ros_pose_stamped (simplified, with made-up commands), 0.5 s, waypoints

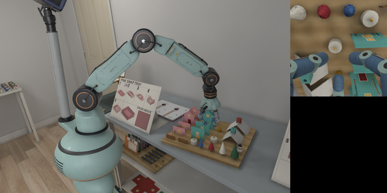R 435 -390 142, 7 1 -100, 37 93 3, 36, tips 0 -26 146, 22 13 147, -23 13 147. Base. Camera -400 -899 701, 59 72 -38, 74 -66 -10
pose: {position: {x: 0.4353, y: -0.3896, z: 0.1416}, orientation: {x: 0.190, y: 0.981, z: 0.010, w: 0.032}}
gripper: {position: 0.0357}
thumb: {thumb_x: 0.0000, thumb_y: -0.0257, thumb_z: 0.1463}
index: {index_x: 0.0224, index_y: 0.0128, index_z: 0.1466}
middle: {middle_x: -0.0227, middle_y: 0.0128, middle_z: 0.1470}
base: {forward: 0.0000, left: 0.0000, turn_left: 0.000}

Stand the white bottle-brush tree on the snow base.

pose: {position: {x: 0.3899, y: -0.4804, z: 0.1306}, orientation: {x: 0.181, y: 0.984, z: 0.003, w: 0.007}}
gripper: {position: 0.0360}
thumb: {thumb_x: 0.0000, thumb_y: -0.0260, thumb_z: 0.1462}
index: {index_x: 0.0223, index_y: 0.0128, index_z: 0.1467}
middle: {middle_x: -0.0231, middle_y: 0.0128, middle_z: 0.1468}
base: {forward: 0.0000, left: 0.0001, turn_left: 0.000}
